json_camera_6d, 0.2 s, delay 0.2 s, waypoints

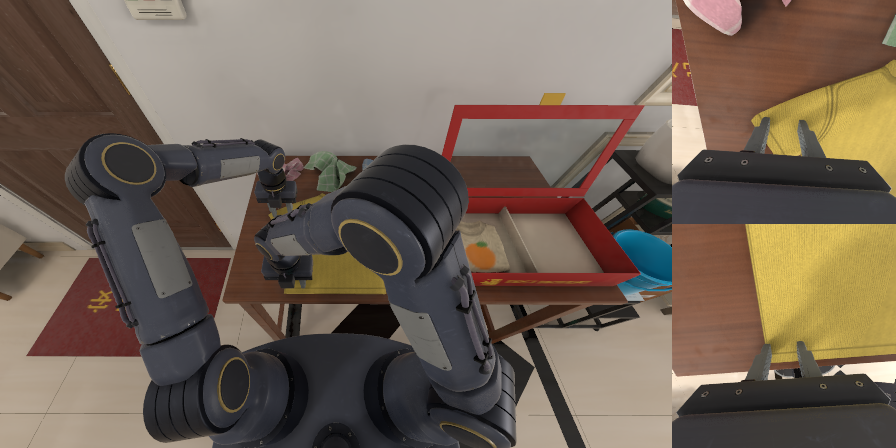R -111 157 665, 0 58 81, 100 0 0, 36. L -171 -36 802, 0 58 81, 100 0 0, 40. Base. Head 0 54. Camera 648, 0 -58 -81
{"right": {"position": [-0.111, 0.157, 0.665], "rotation": [0.001, -0.813, 0.583, 1.000, 0.000, -0.002], "gripper": 0.036}, "left": {"position": [-0.171, -0.036, 0.802], "rotation": [0.002, -0.814, 0.581, 1.000, 0.003, 0.000], "gripper": 0.040}, "base": [0.000, 0.000, 0.000], "head": [0.001, 0.948]}

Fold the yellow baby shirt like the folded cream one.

{"right": {"position": [-0.110, 0.159, 0.668], "rotation": [0.000, -0.813, 0.582, 1.000, 0.001, 0.000], "gripper": 0.036}, "left": {"position": [-0.170, -0.033, 0.807], "rotation": [0.002, -0.813, 0.583, 1.000, 0.001, -0.001], "gripper": 0.040}, "base": [0.000, 0.000, 0.000], "head": [0.003, 0.948]}
